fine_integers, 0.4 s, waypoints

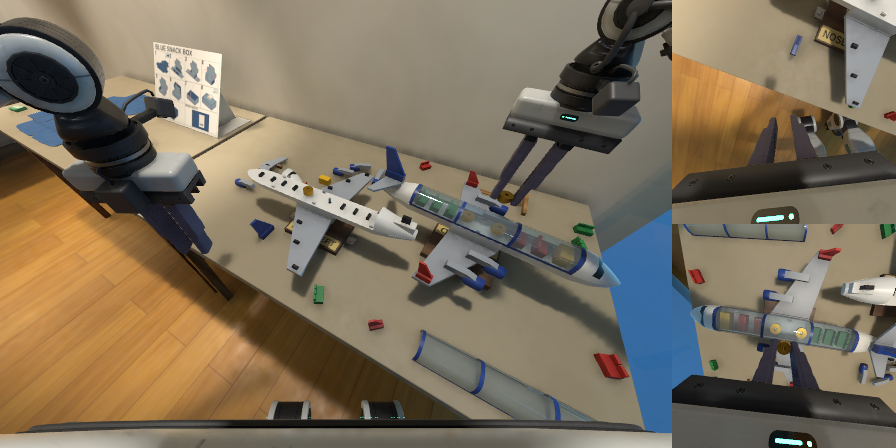R 469 -324 193, 0 -1 -100, 57 82 0, 23. L 378 245 159, 0 0 -100, -2 -100 0, 25. Base. Head 0 49. Camera 148 0 475, 66 0 -75, 0 -100 0
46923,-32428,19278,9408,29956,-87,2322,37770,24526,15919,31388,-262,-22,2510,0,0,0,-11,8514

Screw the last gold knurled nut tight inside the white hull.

49600,-18227,20760,1971,31401,-31,1381,37765,24509,15910,31373,-268,-16,2510,-2,4,-1,-24,8506
